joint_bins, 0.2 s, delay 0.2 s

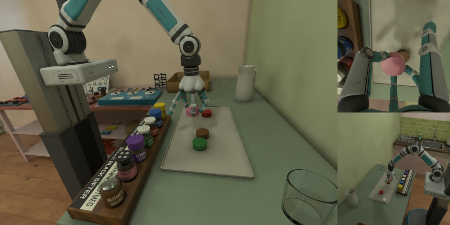R joints 7 46 96 0 38 40, 620 -68 127, 0 0 -100, 67 -74 0, 51, tips 0 -33 146, 96 -31 142, 20 27 146, -20 28 146, -94 -31 143. Torso joints 871. Base. Camera 646 -690 390, -19 90 -40, 98 17 -9

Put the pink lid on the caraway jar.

145 120 139 128 125 111 58 128 128 128 128 128 128 128 128 128 128 129 128 129 129 128 128 128 128 128
